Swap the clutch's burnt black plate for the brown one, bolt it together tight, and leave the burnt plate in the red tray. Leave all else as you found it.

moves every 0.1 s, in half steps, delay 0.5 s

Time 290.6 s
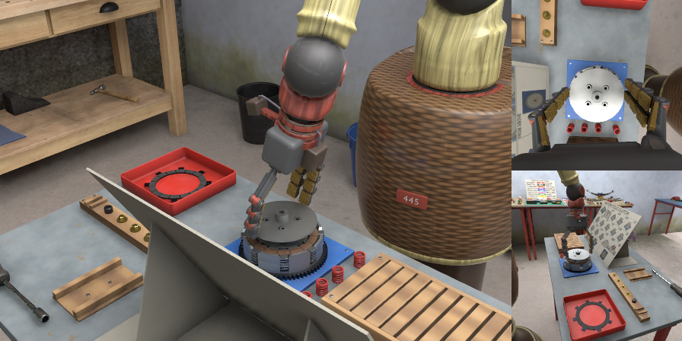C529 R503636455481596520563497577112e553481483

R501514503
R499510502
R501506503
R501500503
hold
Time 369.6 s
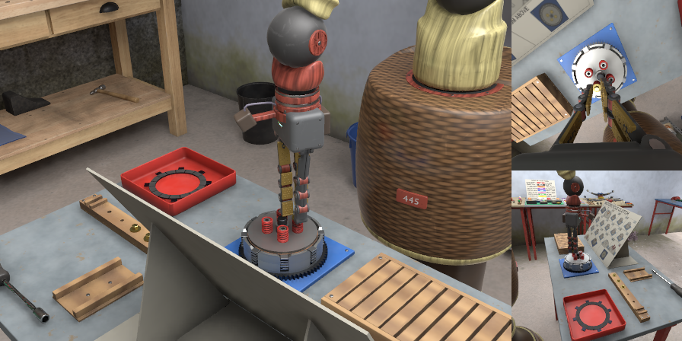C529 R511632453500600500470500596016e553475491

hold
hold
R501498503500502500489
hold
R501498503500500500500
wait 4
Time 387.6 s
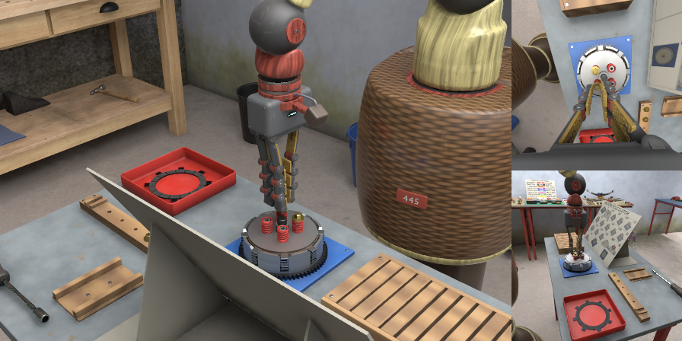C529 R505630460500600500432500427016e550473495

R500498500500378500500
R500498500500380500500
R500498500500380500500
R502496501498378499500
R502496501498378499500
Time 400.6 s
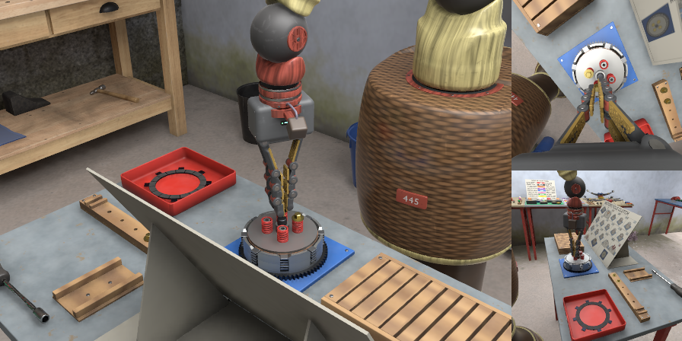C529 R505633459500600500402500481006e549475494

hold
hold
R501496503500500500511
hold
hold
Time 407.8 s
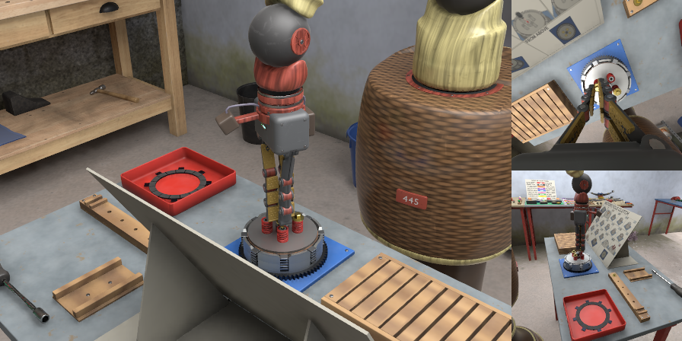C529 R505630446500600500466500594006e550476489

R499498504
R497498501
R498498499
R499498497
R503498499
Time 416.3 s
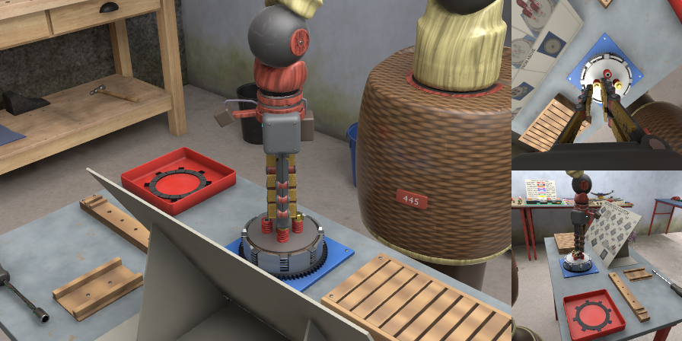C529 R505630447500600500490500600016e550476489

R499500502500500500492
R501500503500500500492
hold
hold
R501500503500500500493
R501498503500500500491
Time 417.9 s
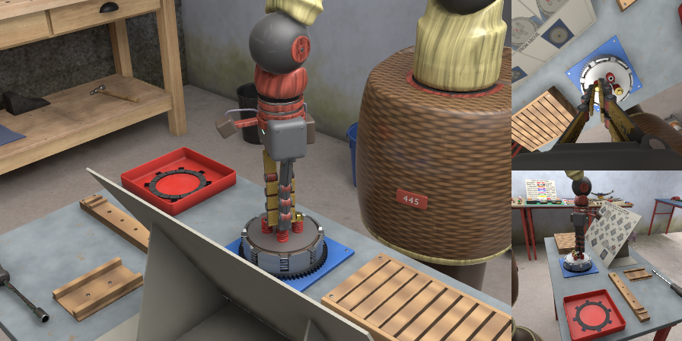C529 R505632447500600500477500597007e549477488

R499498502502624501500
R499498502502624501500
R501498504500624500500
R501498504500624500500
R501498504500624500500
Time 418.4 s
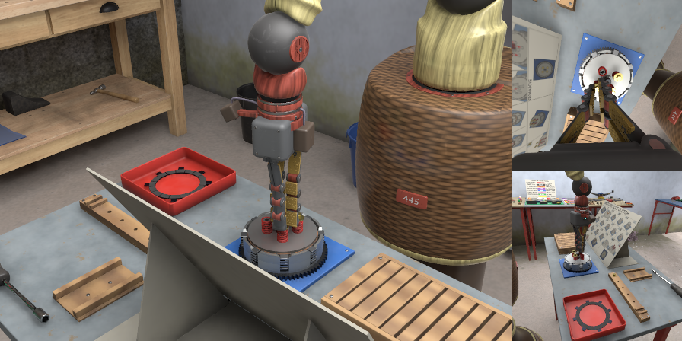C529 R505633447500600500552500585006e549477488

R501498503502624501500
R501498503502624501500
R501498503502624501500
R501498503500624500500
R503498503500624500500
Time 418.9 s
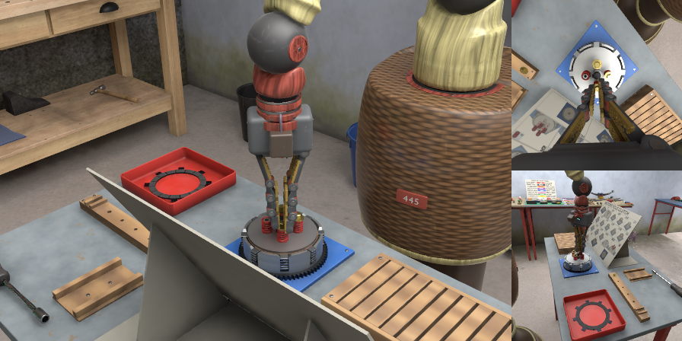C529 R505633447500600500600500491006e549477488

R503498503500624500500
R503498503500624500500
R501498503502624501500
R502498501502624501500
R502498501500624500500
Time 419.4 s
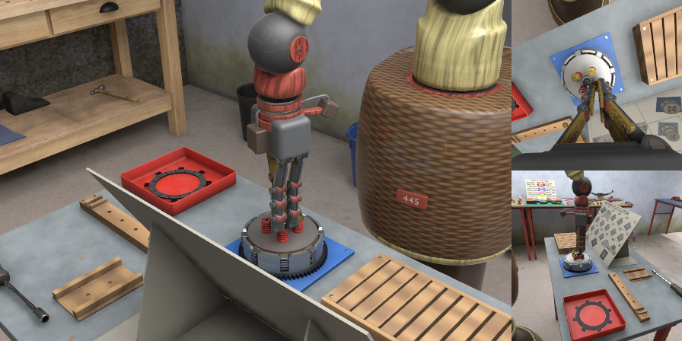C529 R505633447500600500536500407006e549477488

R502498501500624500500
R502498501500624500500
R502498501502624501500
R502498501502624501500
R502498501500598500500
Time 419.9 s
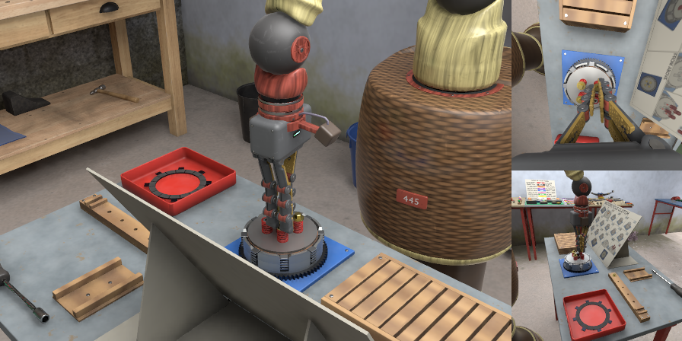C529 R505633447500600500432500426006e549477488

R501498503500552500500
hold
hold
hold
R501498503500500500510
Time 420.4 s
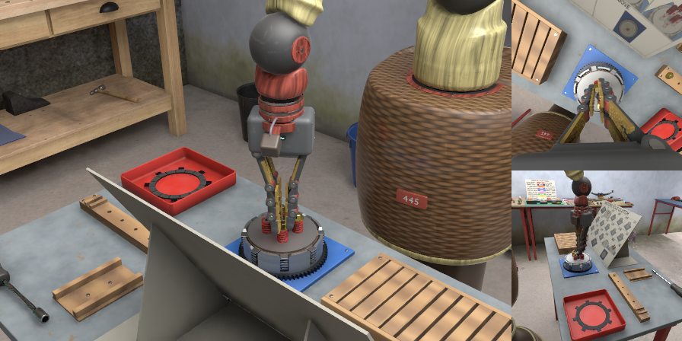C529 R505633447500600500404500527006e549477488

hold
hold
hold
hold
hold
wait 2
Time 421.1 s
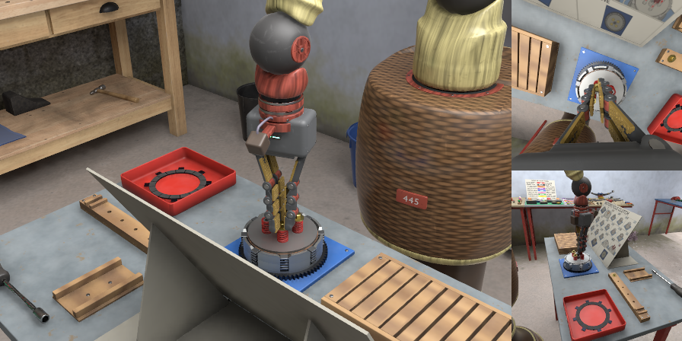C529 R505633447500600500408500539006e549477488

R499494502500474500500
R499486502500430500500
R499482502500396500500
R499486502500384500500
R501494503498384499500
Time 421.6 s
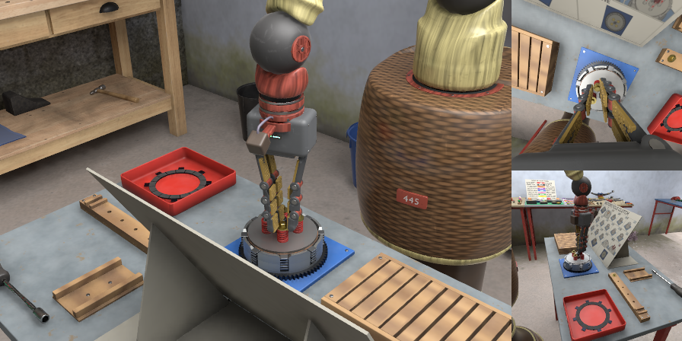C529 R505633447500600500408500539016e549477488

R501498503498384499500
R499498504500384500500
R499496502500382500500
R499496502500384500500
R501496503500384500500
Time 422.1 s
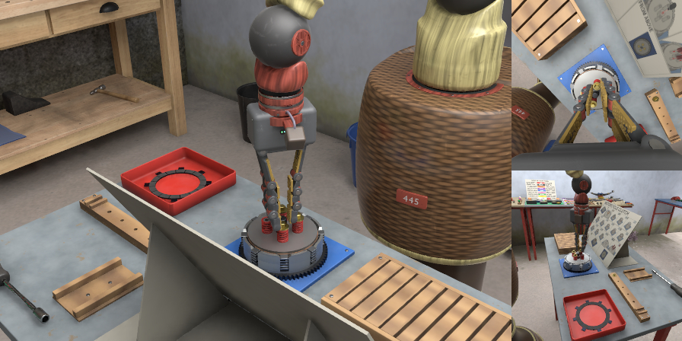C529 R505630447500600500406500467016e550476489

R501498503500384500500
R500498500498382499500
R500498500498382499500
R499496502500384500500
R501496503500384500500
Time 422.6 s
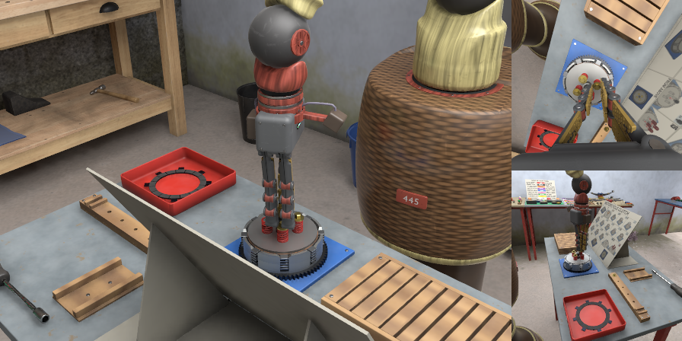C529 R505630447500600500481500402016e550476489

R500496500500384500500
R500498500500384500500
R502498501500382500500
R501502503500382500500
R501510503500384500500
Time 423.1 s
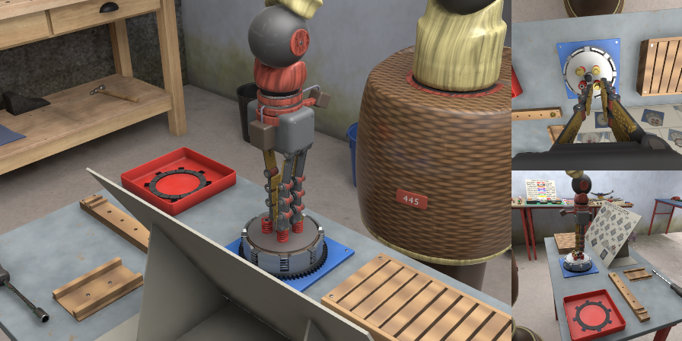C529 R505630447500600500576500434016e550476489

R501512503500410500500
R500506500500452500500
hold
hold
hold
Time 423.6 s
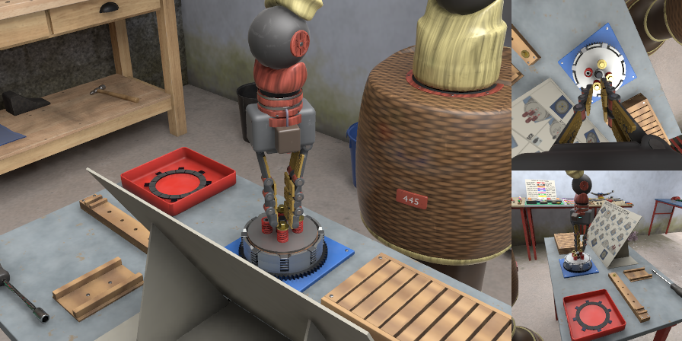C529 R505631447500600500594500533016e550476489

R501500503498502499492
R501500503498500499484
R501498503500500500500
hold
hold
hold
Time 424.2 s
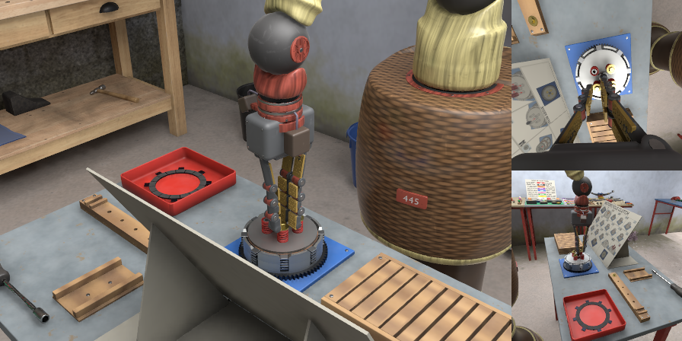C529 R505633447500600500580500561016e549477488

R501498503
hold
hold
hold
R501498503500526500500
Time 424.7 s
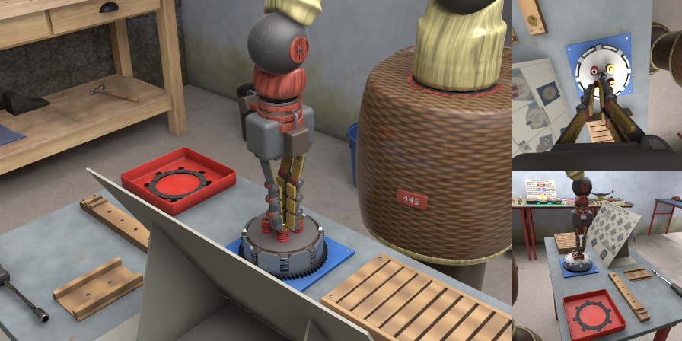C529 R505633447500600500580500561008e549477488

R501498503500574500500
R499498502500610500500
R501498504500622500500
R501498504500624500500
R501498503500624500500
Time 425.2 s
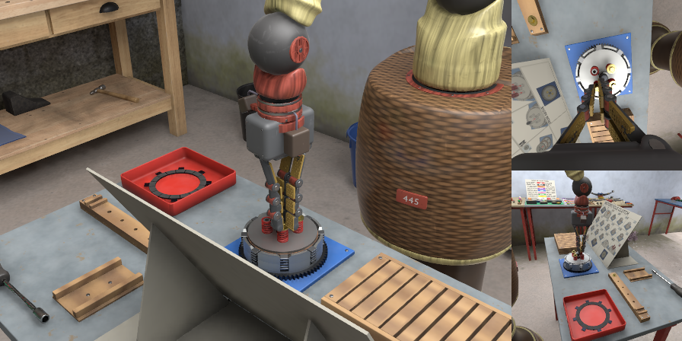C529 R505633447500600500580500560006e549477488

R501498503502624501500
R501498503502624501500
R501498503500626500500
R501498503500626500500
R501498503500624500500
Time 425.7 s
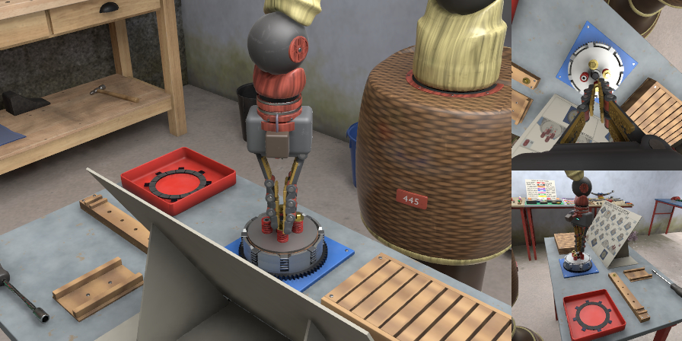C529 R505633447500600500597500476006e549477488

R501498503500624500500
R501498503502624501500
R502498501502624501500
R502498501502624501500
R502498501499624502500
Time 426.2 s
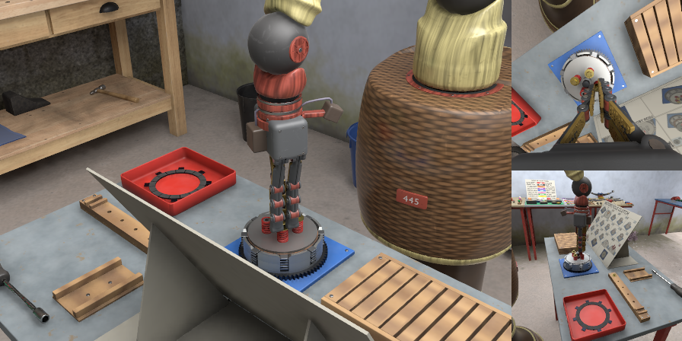C529 R505633447500600500521500402006e549477488

R502498501499624502500
R502498501500624500500
R500498500500598500500
R501498503500552500500
hold
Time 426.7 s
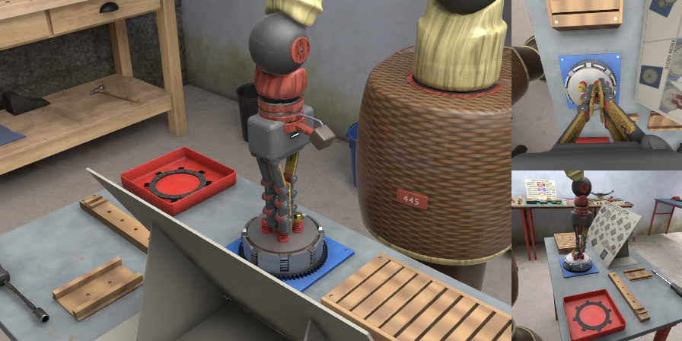C529 R505633447500600500422500438006e549477488

hold
hold
R501498503500500500511
hold
hold
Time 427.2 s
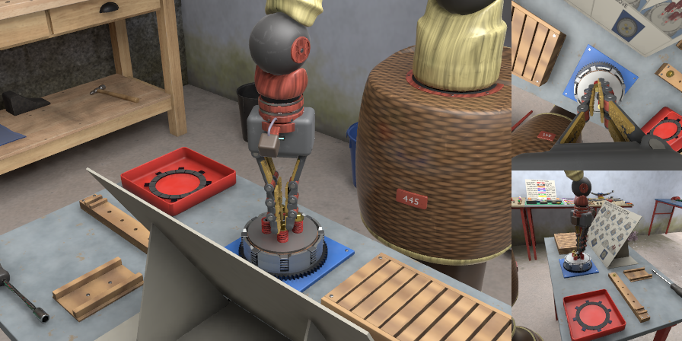C529 R505633447500600500402500522006e549477488

hold
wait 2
R499490502
R497472503
R475466505500476500500
R444480511500432500500
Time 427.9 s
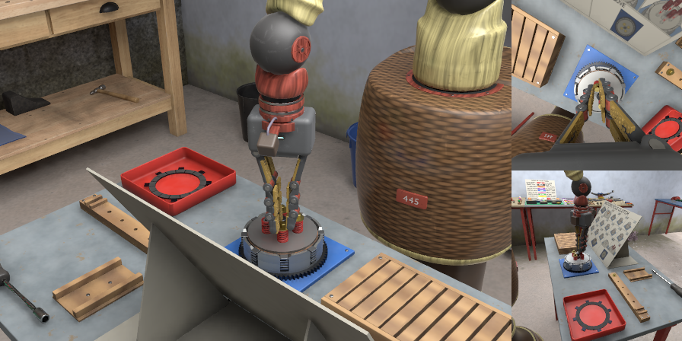C529 R505633447500600499403500522013e549477488

R419500518500400500500
R406510518500390500500
R401510518500390500500
R401508520500388500500
R403508521499386502500
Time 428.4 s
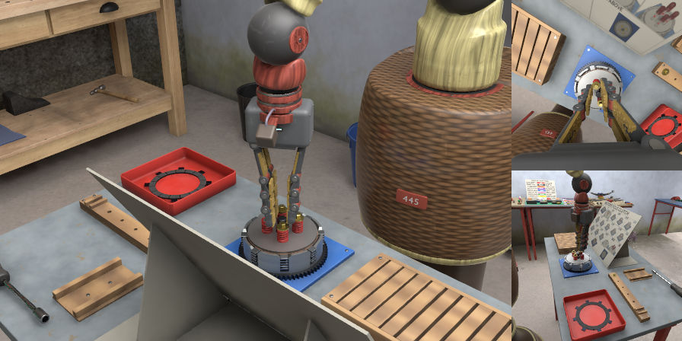C529 R503629447500600499401500517017e550475490

R403508519499386502500
R406512518499386502500
R420518514499384502500
R439526512497382501500
R468536506499380502500
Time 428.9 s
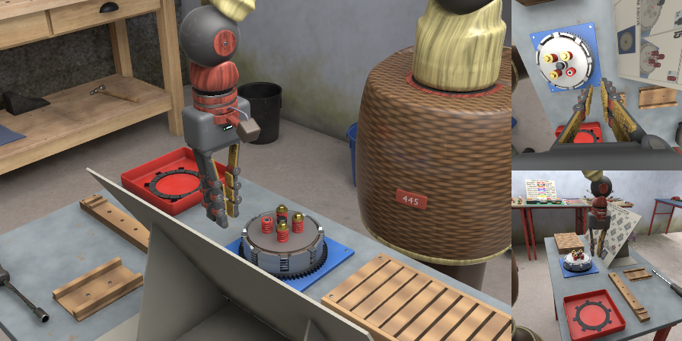C529 R480631451501600500429501430017e536482490

R489542503499388502500
R502542501499428502500
R504536499499470502500
R502526501
R502516501
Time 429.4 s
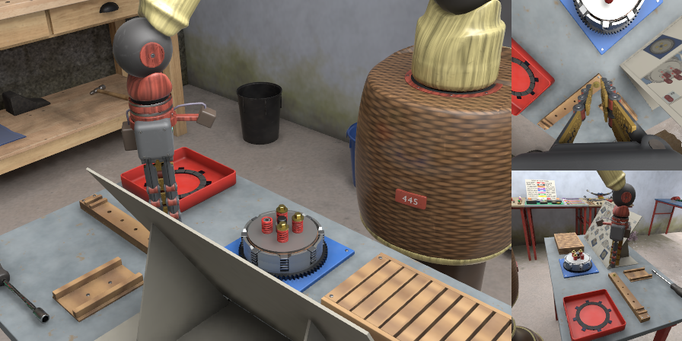C529 R457636455501600500524500403017e522492491

R502508501
hold
hold
R504502499500502500483
hold
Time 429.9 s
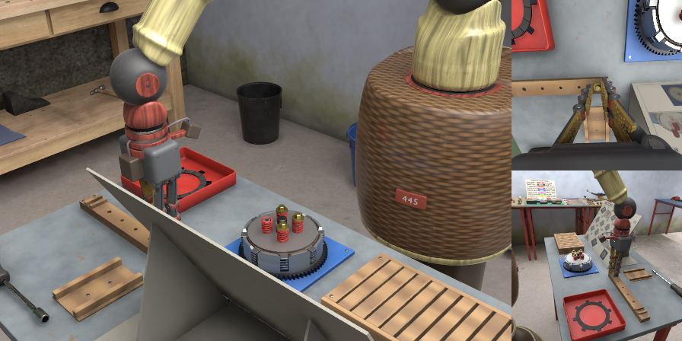C529 R455646455501600500571500429017e518499489

hold
hold
hold
hold
hold
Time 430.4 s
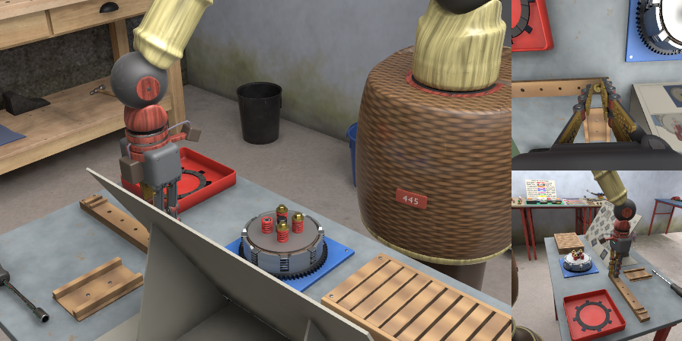C529 R455647455500600500570500429017e517500489

hold
hold
hold
R502492501
R501480503
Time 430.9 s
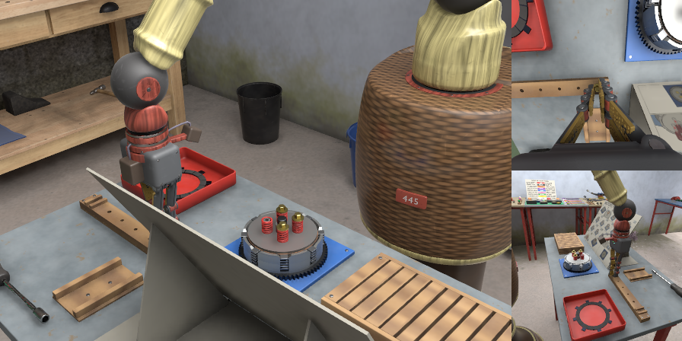C529 R455647455500600500570500429008e517500488

R501466503
R501454503
R508440502500474500500
R517426499500432500500
R539428496500400500500
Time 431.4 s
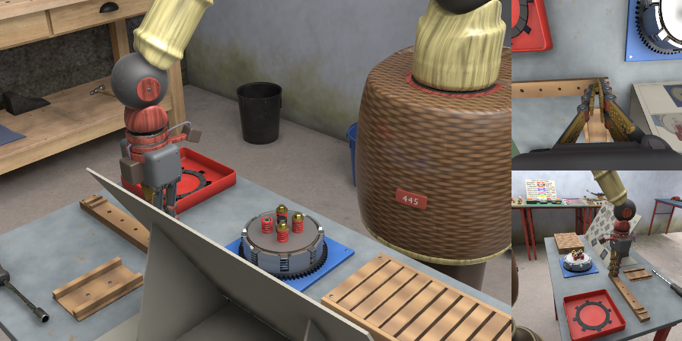C529 R455647455500600500570500429006e517500488

R573444495500388500500
R601466495500384500500
R609474494500384500500
R607476493501386498500
R607478495501386498500
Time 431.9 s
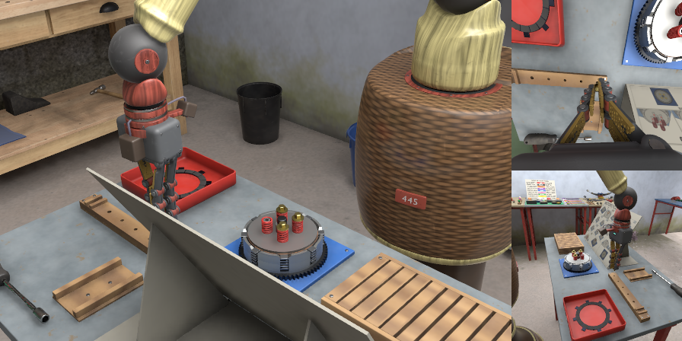C529 R456636456500600499584500445006e523492491

R598482496501386498500
R583484496501386498500
R560496497501410498500
R534514499499454497500
R515528501
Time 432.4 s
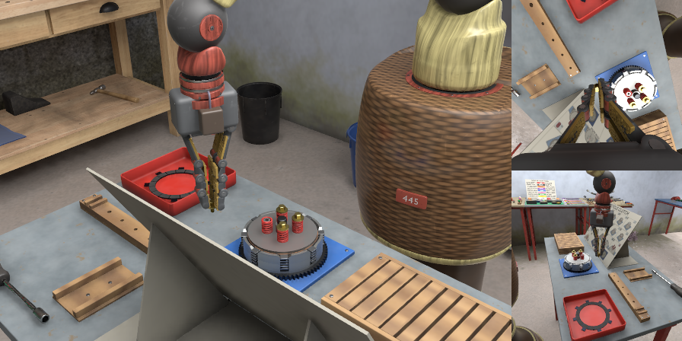C529 R479626454499600500590501543006e539479493

R504528501
R501522503500500500500
R501512503
R501504503
hold
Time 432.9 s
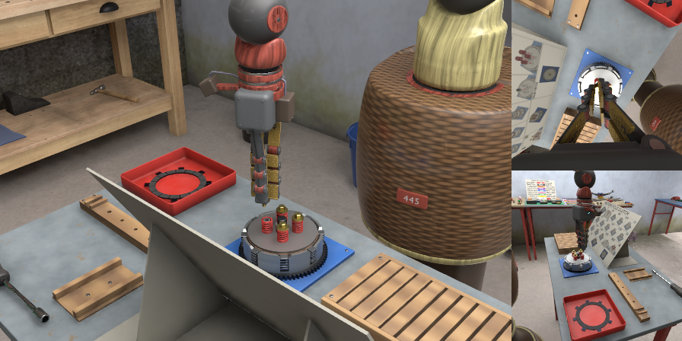C529 R498625453499600500530500595006e550474494

hold
R503498503
hold
R501498503
R499498502
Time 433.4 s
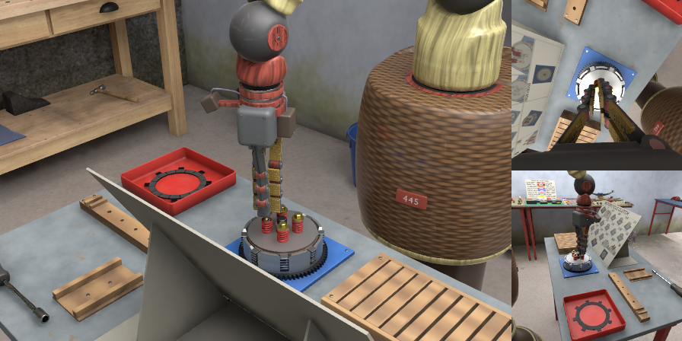C529 R498630453500600500530500596006e547476492

R497498501
R498498499
R501498498
R503498499
R504498499
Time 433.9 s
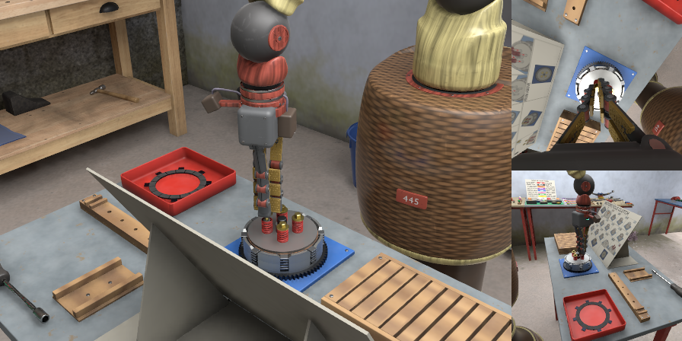C529 R499630453500600500530500595006e547476492

R504500501
R501502503
hold
R501500503
R501498503
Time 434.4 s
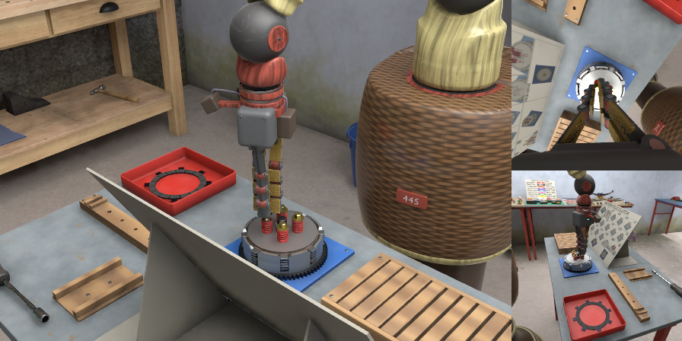C529 R498630453500600500530500595006e547477492

hold
hold
R502500501
R502504501
R501506503
R499504502500508500500
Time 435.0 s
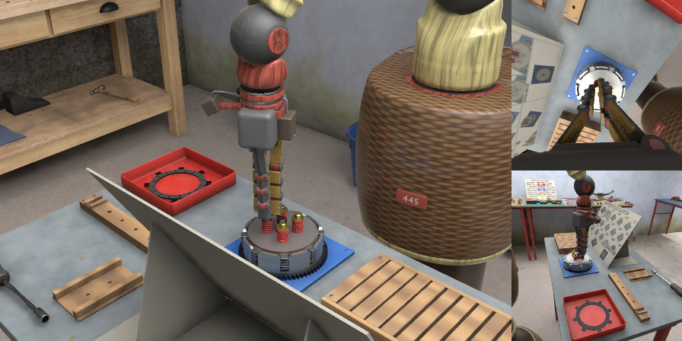C529 R499631453500600500530500595006e547477492

R501502503500550500500
R499502502500594500500
R501502503500620500500
R501502503502626501500
R501502503502626501500
R501502503500626500500
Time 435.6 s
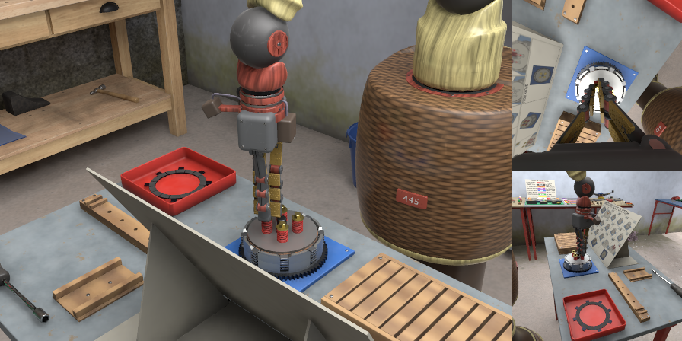C529 R498632453500600500532500595006e546478491

R501502504500626500500
R501502504500626500500
R503502503500626500500
R503502503500626500500
R503502503500626500500
